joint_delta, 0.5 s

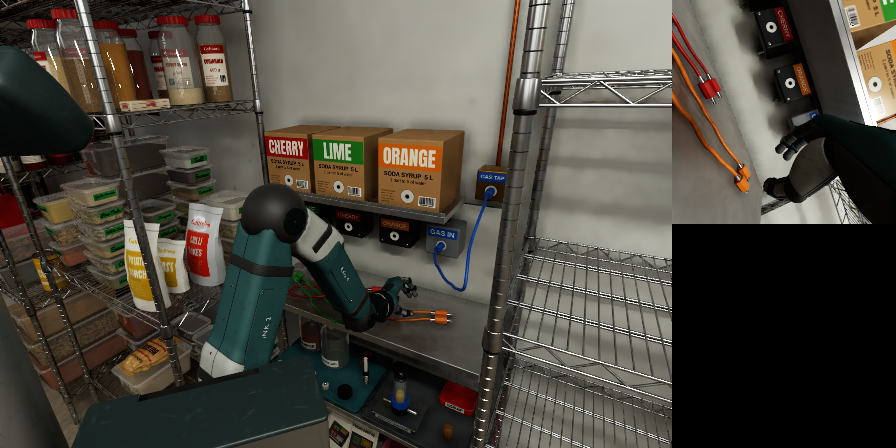R joints 57 17 135 -49 -28, 360 -466 941, 13 -71 -69, 71 -42 56, 37, tips 15 20 124, 24 73 126, 7 73 126. Torso joints 526. Base. Camera -401 -65 1513, 90 -24 -37, -28 -96 -4

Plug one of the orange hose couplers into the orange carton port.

R529509406759510499t500500500 B500500500
